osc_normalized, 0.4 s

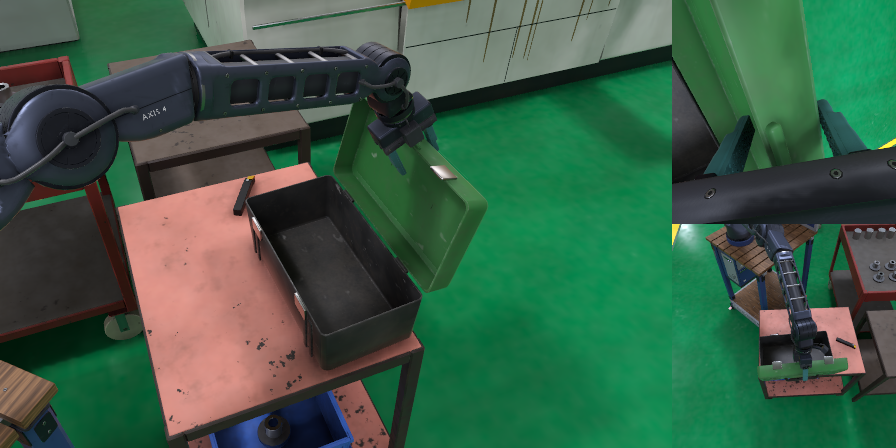R 641 915 899, 29 33 -90, 60 67 44, 66. Camera 833 8 1579, -26 68 -69, 92 38 2

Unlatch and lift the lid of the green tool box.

[-0.061, -0.065, 0.186, 0.000, 0.000, 0.000, -0.19]
